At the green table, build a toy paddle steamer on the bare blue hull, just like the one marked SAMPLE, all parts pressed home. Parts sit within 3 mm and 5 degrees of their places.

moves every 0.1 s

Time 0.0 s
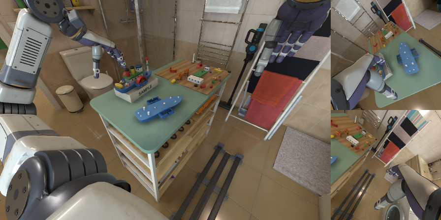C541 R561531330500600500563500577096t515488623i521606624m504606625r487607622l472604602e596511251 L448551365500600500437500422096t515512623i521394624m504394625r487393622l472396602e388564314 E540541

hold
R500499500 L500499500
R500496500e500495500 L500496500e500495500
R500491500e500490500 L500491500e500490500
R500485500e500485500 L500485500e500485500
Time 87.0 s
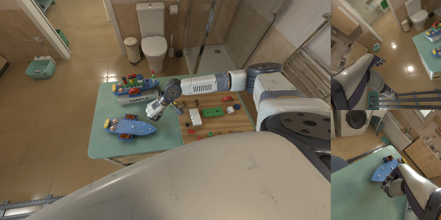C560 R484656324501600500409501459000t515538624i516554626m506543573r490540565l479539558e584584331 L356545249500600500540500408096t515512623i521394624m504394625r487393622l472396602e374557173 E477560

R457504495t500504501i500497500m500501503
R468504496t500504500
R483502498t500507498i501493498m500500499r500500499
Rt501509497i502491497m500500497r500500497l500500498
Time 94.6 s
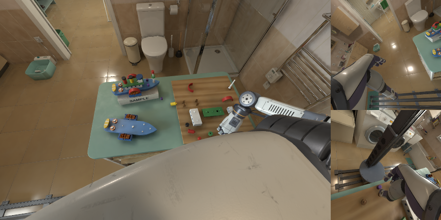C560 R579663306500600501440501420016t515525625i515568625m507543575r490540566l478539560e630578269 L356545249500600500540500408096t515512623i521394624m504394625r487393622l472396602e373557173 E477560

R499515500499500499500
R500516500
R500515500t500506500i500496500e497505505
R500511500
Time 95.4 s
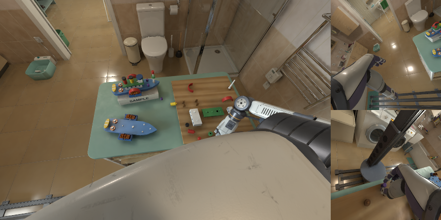C560 R579672307501600500440501420005t515533625i515562626m507543575r490540566l478539560e628582272 L356545249500600500540500408096t515512623i521394624m504394625r487393622l472396602e374557173 E477560

Rt500505500i501495500
Rt500504499i500496499m500500499
Rt501508497i502492497m500500497r500500498l501500498
R500501500t501513495i502487495r500500497
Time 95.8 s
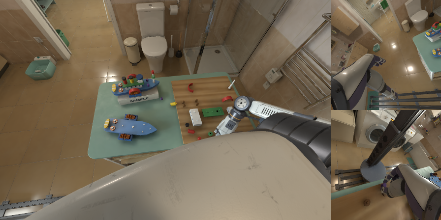C560 R579671306501600500440501420003t515534625i515560626m507543574r490540566l478539560e628582272 L356545249500600500540500408096t515512623i521394624m504394625r487393622l472396602e374557173 E477560

Rm500500497l501500497
Rt501514496i502487496m500500497r500500497
R500496500m500500497r500500497l500500498
R500490500m500500497l500500498
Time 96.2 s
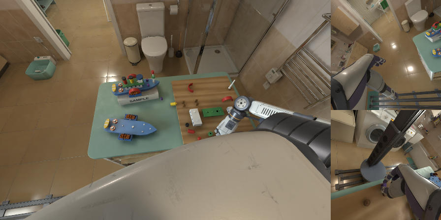C560 R579671306501600500440501420002t515535624i516559626m507544570r490540562l479540556e628582272 L356545249500600500540500408096t515512623i521394624m504394625r487393622l472396602e374557173 E477560

R495483500m500500497r500500497l500500498
R488476500500502500500
R475473501500503500500m500500497r500501497l500501498
R462475502500505500500
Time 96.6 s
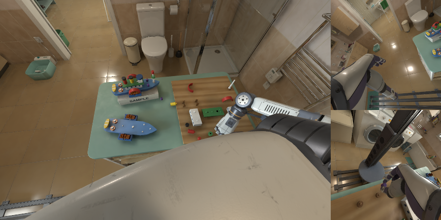C560 R576664306501600500439501421002t515535624i516560626m507544567r490540559l479540554e629578272 L356545249500600500540500408096t515512623i521394624m504394625r487393622l472396602e373557173 E477560

R449480503500506500500m500500497r500501498l500501498
R442485504500507501500
R439490504500508501500t502513495m500501498r499501498l500501498
R438494504500509501500
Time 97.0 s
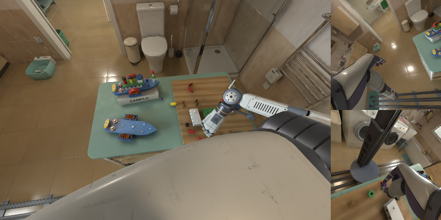C560 R553657308501600500432501427002t515535624i516560626m507544564r490541557l478541552e625585278 L356545249500600500540500408096t515512623i521394624m504394625r487393622l472396602e374557173 E477560

R438497504500509501500
R437499503500509501500t502512496r500502499
R436499503500510501500
R436499504500510501500t502511497i501488496e457546511
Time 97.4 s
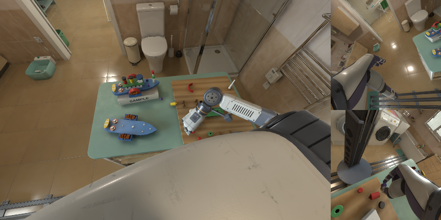C560 R532656309501600499425500434002t515535624i516560626m507545563r490542556l478542551e613602284 L356545249500600500540500408096t515512623i521394624m504394625r487393622l472396602e373557173 E477560

R437499504500510501500t502512496i502487495e453543510
R438500503500510500500t501511497i501489496m500500499
R438500503500510500500t502512496i502488495
R438501503500509501500t502513496i502487496
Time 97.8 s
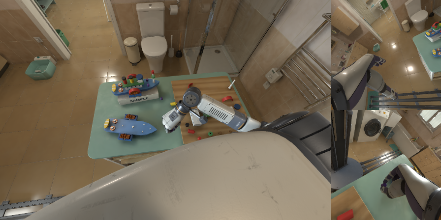C560 R508656310501600499417500445002t516535624i516559625m507545563r490543555l478542551e594617288 L356545249500600500540500408096t515512623i521394624m504394625r487393622l472396602e373557173 E477560

R439501504500508501500
R441502503501507501500t501513496
R446502503501506501500e452516505
R453504502501505501500e457513502
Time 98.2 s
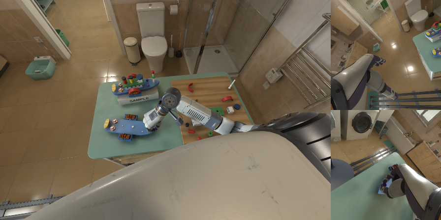C560 R485657311500600499411500454002t516535624i517559626m507545562r490543555l478542551e574625292 L356545249500600500540500408096t515512623i521394624m504394625r487393622l472396602e373557173 E477560

R461505502500504500500
R469507502500503500500
R478508501500502501500
R487509501t501509498i501491497
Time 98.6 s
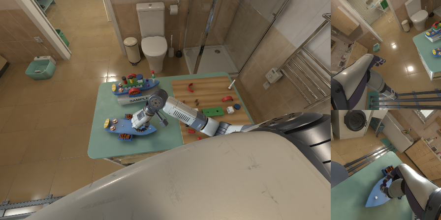C560 R469659312500600499409500459002t516535624i517559626m507545562r490543555l478542551e562627293 L356545249500600500540500408096t515512623i521394624m504394625r487393622l472396602e374557173 E477560

R495508500t501505499i500494498m500500501r500500501
Rm500500502r500499502l501500501
Rt501506498m500500503l501499502
Rt500507498r500499502
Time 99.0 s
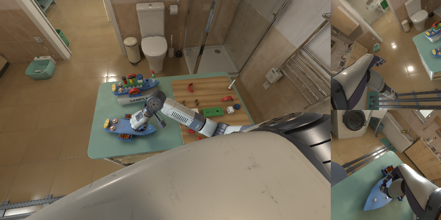C560 R468661312500600499409499459003t516534625i516560626m507545564r490542557l479541552e561628292 L356545249500600500540500408096t515512623i521394624m504394625r487393622l472396602e373557173 E477560

hold
R500501500
R500502500499500499500
R500504500498500498500
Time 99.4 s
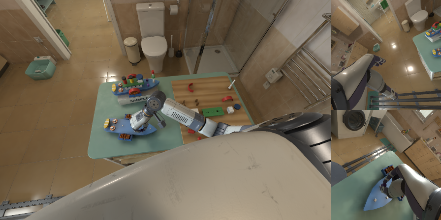C560 R468661312500600499409499459003t516534625i516560626m507545565r490542558l479541553e561628292 L356545249500600500540500408096t515512623i521394624m504394625r487393622l472396602e373557173 E477560

R500504500
R500505500
R500505500
R500505500
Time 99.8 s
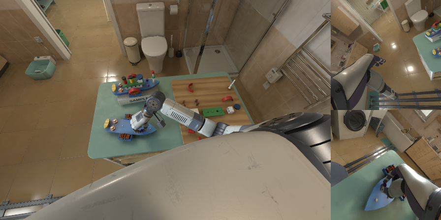C560 R468663311501600497409500459003t516534625i516560626m507545565r490542558l479541553e561628292 L356545249500600500540500408096t515512623i521394624m504394625r487393622l472396602e373557173 E477560

R500505500
R500505500
R500504500
hold
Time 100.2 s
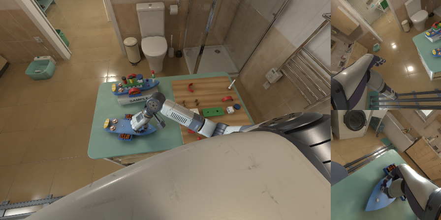C560 R468665311501600497409500459003t516534625i516560626m507545565r490542558l479541553e561628292 L356545249500600500540500408096t515512623i521394624m504394625r487393622l472396602e373557173 E477560

hold
hold
Rt500503499i501497499
Rt501500500i500499500
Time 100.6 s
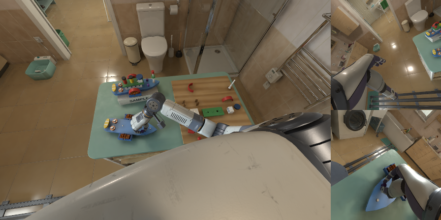C560 R468665311501600497409500459004t516534625i516560626m507545565r490542558l479541553e560628292 L356545249500600500540500408096t515512623i521394624m504394625r487393622l472396602e373557173 E477560

Rt500498500i500502500
Rt500496500i499504500
Rt499493500i499507500m500500502r500500502l500500502
Rt499495500i499505500r500498503l500499504
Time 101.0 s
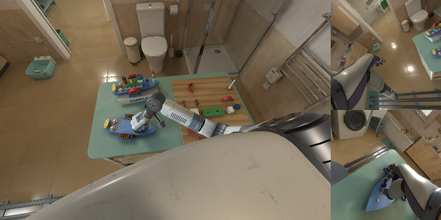C560 R468665311501600497409500459011t516529625i515565626m507545566r490542559l479541554e561628292 L356545249500600500540500408096t515512623i521394624m504394625r487393622l472396602e373557173 E477560

Rm500498505r500497504
Rr500498504l500499504
R500497500m499501504r500500502
R500491500i500499500m499501503r500500502
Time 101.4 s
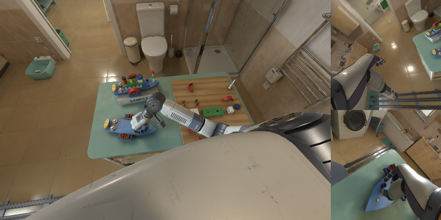C560 R468664311501600497409500459013t515527625i515567626m506544571r490540563l478539558e561628292 L356545249500600500540500408096t515512623i521394624m504394625r487393622l472396602e373557173 E477560

R501484503500503500500m500500502r500500502l501500501
R503481508499508500500m500499503r500500502l501500501
R506481514498513500500t500498500i500502500m500500502
R508484520498516499500r500501501
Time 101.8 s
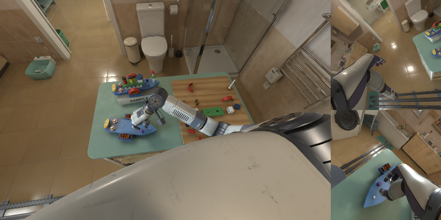C560 R469657315501600496405500470014t515526625i515567626m506543574r490540565l479539559e562627293 L356545249500600500540500408096t515512623i521394624m504394625r487393622l472396602e373557173 E477560

R510488524498519499500
R510491525498521499500
R511495524498521500500e505502492
R510496524498521500500e503503491
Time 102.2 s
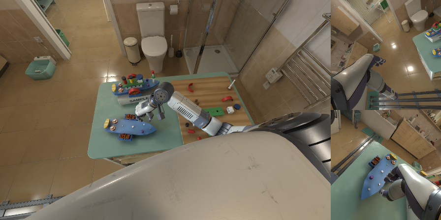C560 R473655323501600493400500493016t515525625i515568626m506544574r490540566l479539559e564627292 L356545249500600500540500408096t515512623i521394624m504394625r487393622l472396602e373557173 E477560

R510497523498521500500
R509497522498521500500
R509498521498521500500
R509499521498522501500
